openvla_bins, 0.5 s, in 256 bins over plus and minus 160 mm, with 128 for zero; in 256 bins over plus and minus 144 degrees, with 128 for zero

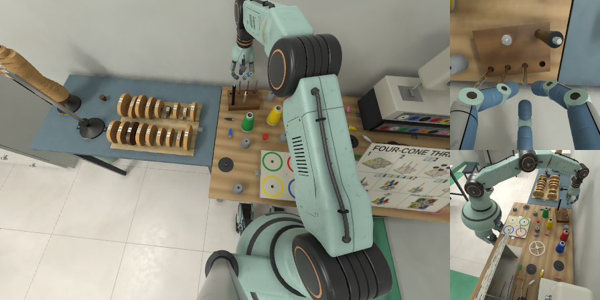R 71 -334 762, 0 38 93, -84 -51 20, 19, tips 0 -17 146, 15 9 147, -15 9 147. Base. Camera 739, 0 -36 -93

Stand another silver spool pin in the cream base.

128 128 130 128 128 128 35 128 128 128 128 128 128 128 128 128 128 128 128
